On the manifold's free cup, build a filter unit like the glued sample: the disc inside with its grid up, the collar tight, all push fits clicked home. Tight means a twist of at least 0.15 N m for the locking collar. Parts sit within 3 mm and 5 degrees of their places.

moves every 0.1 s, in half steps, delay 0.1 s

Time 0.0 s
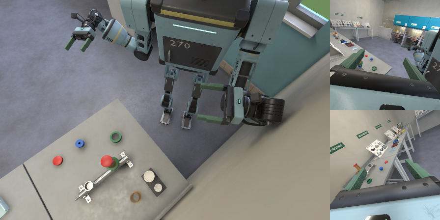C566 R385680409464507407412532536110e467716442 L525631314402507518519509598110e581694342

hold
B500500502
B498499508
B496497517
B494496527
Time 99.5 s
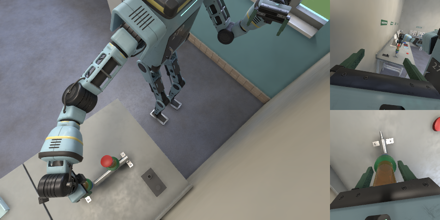C566 R413709253499600501418499557070e417655329 L596630393445507417417509555110e593694455

R501500499500388500500
R500500500500388500500
R500500500500388500500
R500500500500386500500
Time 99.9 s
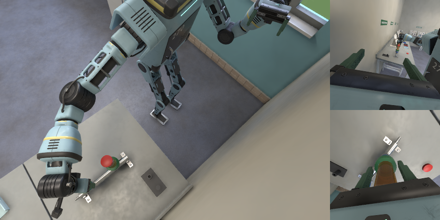C566 R412709253499600501401500488070e416653329 L596631393445507417417509555110e593694455

R500498500500386500500
R500498500500388500500
R500500500500388500500
R500500500499388499500
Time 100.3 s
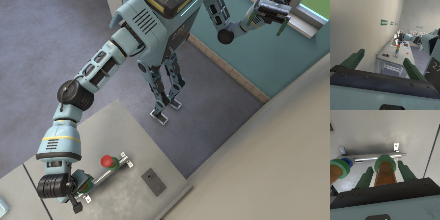C566 R413709253499600501451500413070e415651329 L596631393445507417417509555110e593694455

R500500500500388500500
R500500500500388500500
R500500500500388500500
R500500500500388500500
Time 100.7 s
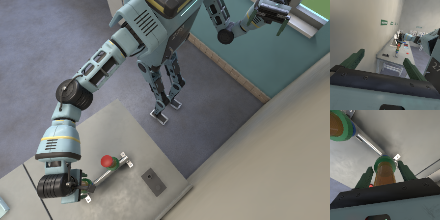C566 R412709253500600501531501405070e415650329 L596631393445507417417509555110e593694455

R500498500500388500500
R500498500500400500500
R500500500500418500500
R500500500500452500500
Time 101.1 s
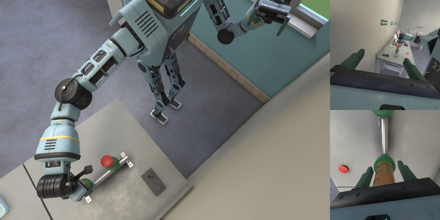C566 R412708253500600501587501450070e414649329 L596631393445507417417509555110e593694455

hold
R500500500500498500500
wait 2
R500500500500500500483
hold
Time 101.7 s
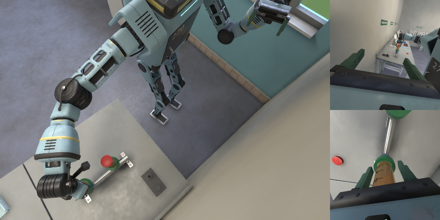C566 R412708253500600501590501457070e414649329 L596631393445507417417509555110e593694455

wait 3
R500500500500500500494
R500504500
R500508500
R500512500500518500500
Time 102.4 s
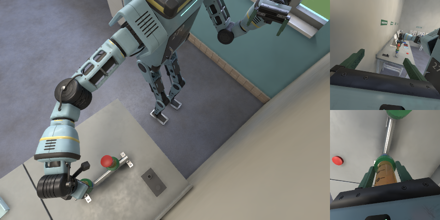C566 R412708253500600501590501457058e414649329 L596631393445506417417509555110e593694455

R500514500500550500500
R500514500501580499500
R500514500501600499500e503514503
R500514500501610499500
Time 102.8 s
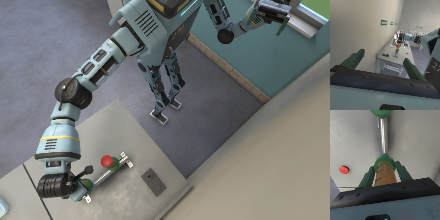C566 R412708253499600501565501424058e415649329 L596631393445506417417509556110e592694455

R499514501501614499500
R499516501501614499500
R499516501501614499500
R499514501501614499500
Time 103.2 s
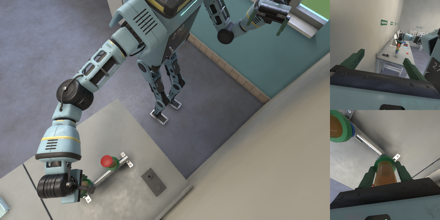C566 R412709252499600501488500401058e415651329 L596631393445506417417509555110e592694455

R500516503501614499500
R500516503501614499500
R500516503501614499500e504518502
R500516503503616497500
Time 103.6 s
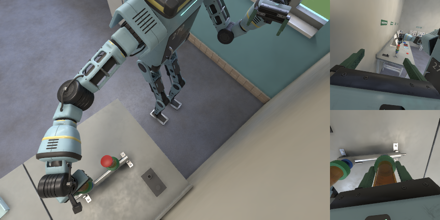C566 R412709252499600500419499442058e416652329 L596631393445506417417509555110e592694455

R501516501502616496500
R501516501502614496500
R501516501500614497500
R501516501500614497500
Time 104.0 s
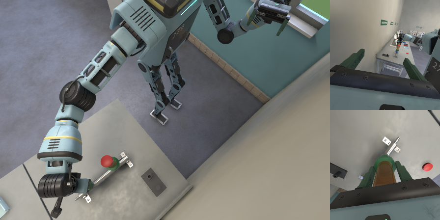C566 R412709252498600500402498522058e416654329 L596631393445506417417509555110e592694455

R501516501500614497500e506522503
R501516501500614494500
R501516501499614496500
R500516500500614497500
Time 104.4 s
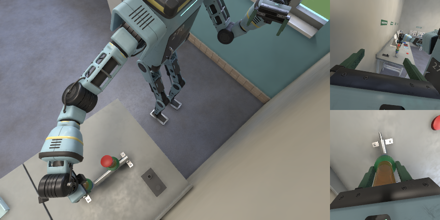C566 R412709253499600501451499587058e417656329 L596631393445506417417509555110e593694455

R500516500500614497500
R500516500499614499500
R500516500499614499500e508524500
R500516500500614500500e513524499
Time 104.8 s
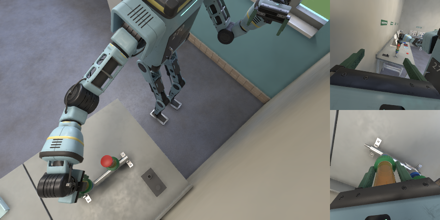C566 R413709253499600501531500595058e419659329 L596631393445506417417509555110e593694455

R500516500501614499500e513522499
R500516500501608499500
R500516500500596500500
R499516501500568500500
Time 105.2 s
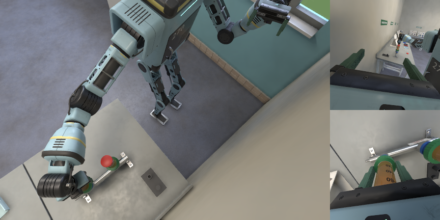C566 R413709253500600501590500544058e421662328 L596631393445506417417509555110e593694455

R499516501501532499500
hold
hold
R500508500
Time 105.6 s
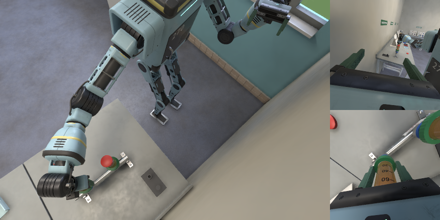C566 R413709253500600500597500524058e421662328 L596631393445506417417509555110e593694455

R501504501501502501512
R501502501
R501502501500500500500
hold
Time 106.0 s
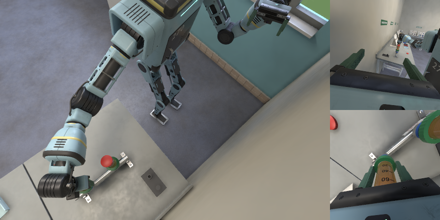C566 R413709253499600501597501523058e421662328 L596631393445507417417509555110e593694455

hold
hold
hold
hold
R499500499500496500500
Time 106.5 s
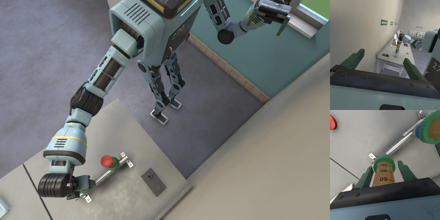C566 R413709253500600501597500523070e421663328 L596630393445507417417509555110e593694455

R499500499500474500500
R500500500500446500500
R499500501500420500500
R499500501500404500500
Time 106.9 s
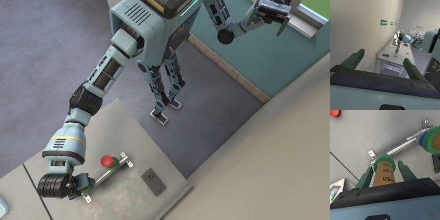C566 R413709253500600501583500556070e420661329 L596631393445507417417509555110e593694455

R500500500500396500500
R501500499500392500500
R500500500500392500500
R500500500500394500500e497494503
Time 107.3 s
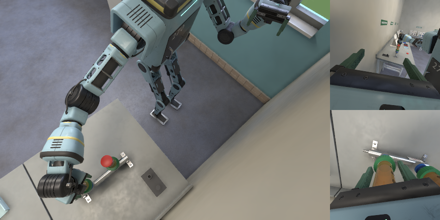C566 R413709253500600501519499598070e418658329 L596631393445507417417509555110e593694455

R500500500500394500500
R500500500500392500500
R500500500499392501500
R500500500499394499500
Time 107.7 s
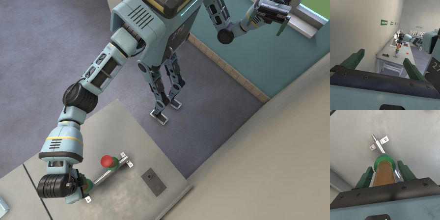C566 R413709253499600501443499582070e417656329 L596631393445507417417509555110e592694455

R500500500499394499500
R499498499500394500500
R500498500500392500500
R500500500500392500500
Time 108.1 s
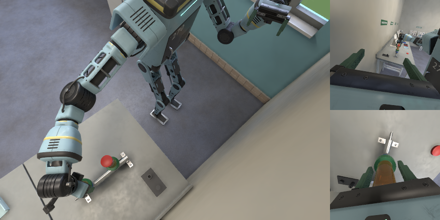C566 R413709253500600501401500517070e416653329 L596631393445507417417509555110e592694455

R500502500500394500500
R501500499500394500500
R500500500500392500500
R500498500499392499500
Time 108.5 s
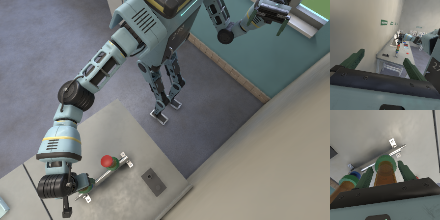C566 R413709253499600501419500442070e415651329 L596631393445507417417509555110e592694455

R500500500499394499500
R500500500500394500500
R500500500500394500500
R500498500500394500500
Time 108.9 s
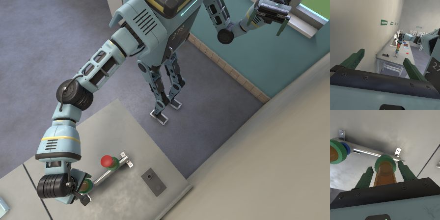C566 R413709253500600501484501401070e415650329 L596631393445507417417509555110e592694455

R500500500499392501500
R500500500499396499500
R500500500500410500500
R500498500500430500500
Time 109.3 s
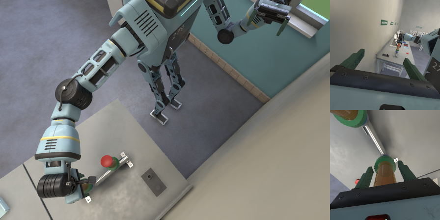C566 R412709253500600501549501413070e414649329 L596631393445507417417509555110e592694455

R500500500500460500500
hold
hold
hold
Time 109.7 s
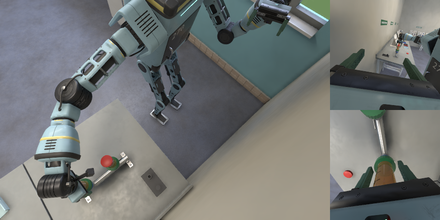C566 R412709253500600501569501428070e414649329 L596631393445507417417509555110e592694455

R500500500500500500482
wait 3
R500502500
R500508500
R500512500500516500500
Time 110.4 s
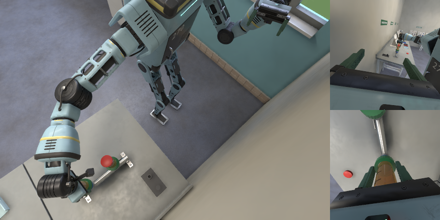C566 R412709253500600501569501428058e414649329 L596631393445507417417509555110e592694455

R500514500500540500500
R499514499501568499500
R499514499501590499500e504514502
R499514501500604500500
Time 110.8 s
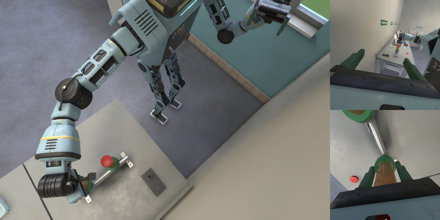C566 R412709253500600501539501408058e415650329 L596631394445506417417509555110e592694455

R499514501500608500500
R499514501501608499500
R499514501501610499500
R499514501501610499500
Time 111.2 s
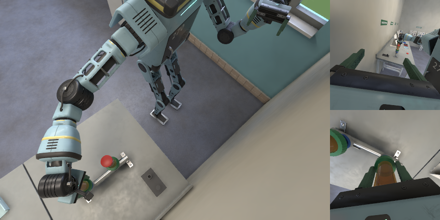C566 R413709252499600500473500404058e415651329 L596631393445506417417509555110e592694455

R499514501501610499500
R500514503501608499500
R500514503500608497500
R500514503500610497500
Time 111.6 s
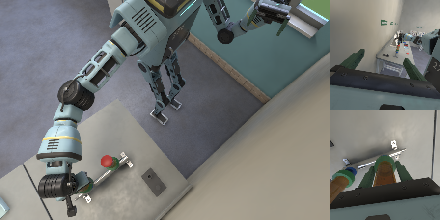C566 R412709252498600500408499461058e415652329 L596631393445506417417509555110e592694455

R500514503502610496500e506518500
R501514501502608496500e507520502
R501514501502608496500
R501514501500610497500
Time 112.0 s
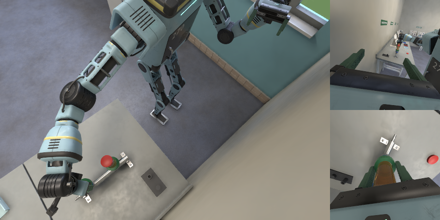C566 R412709252498600500404498529058e416654329 L596631393445506417417509555110e592694455

R501514501500610497500
R501514501500610497500
R501514501500610497500
R501514501500600497500
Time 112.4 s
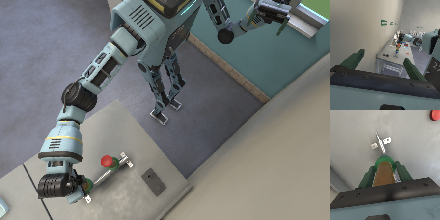C566 R412709253499600501463499593058e417656329 L596631393445506417417509555110e592694455

R501514501501582499500
R501514501501556499500e507516499
R500514500501528499500
hold
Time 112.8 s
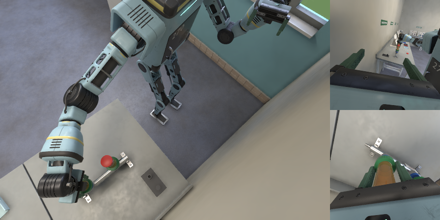C566 R413709253499600501513499599058e418658329 L596631393445506417417509555110e592694455

hold
R501508501
R501502501
R501496501
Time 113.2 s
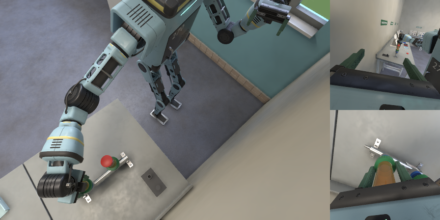C566 R413709253499600501515499599058e418658329 L596631393445507417417509555110e592694455

R501488501
R501478501
R501470501
R501464501
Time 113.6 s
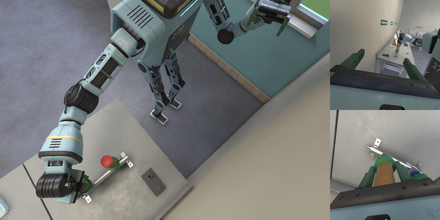C566 R413706253500600501515499599058e418657329 L596630393445507417417509555110e593694455

R500462500
R500466500
R500472500
R500478500
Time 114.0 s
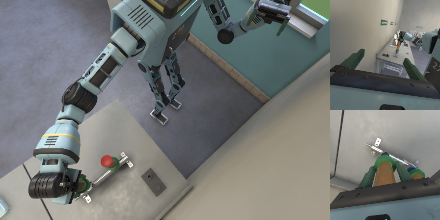C566 R413700253500600501515499599058e417655328 L596630393445507417417509555110e592694455

R500486500
hold
hold
hold
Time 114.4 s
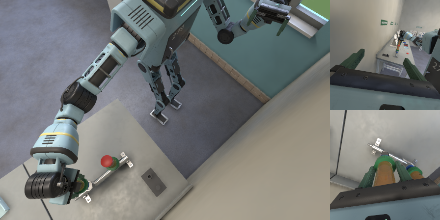C566 R413697253500600501515499599058e417653328 L596631393445507417417509555110e592694455

R500506500
R500512500
R500520500
R500524500
R500524500
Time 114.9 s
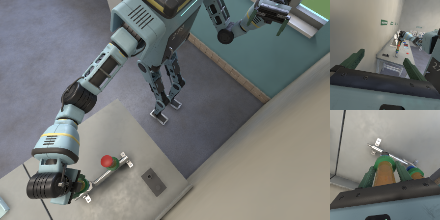C566 R413700253500600501515499599058e417655328 L596631393445507417417509555110e592694455

R500520500
R500516500
R500514500
R500514500
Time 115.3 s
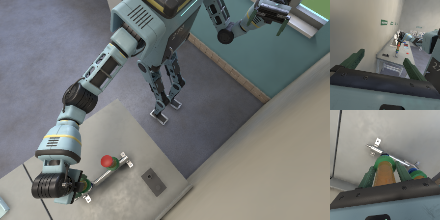C566 R413704253500600501515499599058e417656328 L596631393445507417417509555110e592694455

R500514500
R500512500
R500510500
R500508500
